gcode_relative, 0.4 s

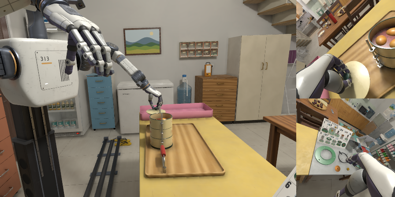R 536 -232 477, 0 0 -100, 100 0 0, 96, tips 15 -12 123, 21 106 124, 4 106 125, -13 107 122, -28 104 102. L 364 505 173, 0 0 -100, -94 -34 0, 14, tips 16 -33 124, 21 -62 125, 3 -61 126, -12 -56 122, -28 -58 109. Base. Camera 844 -547 503, -44 87 -23, 90 44 -4

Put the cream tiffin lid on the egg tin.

T2 G91 G1 X15.2 Y-23.7 Z79.1 A0.0 B0.0 C0.0 S0.0
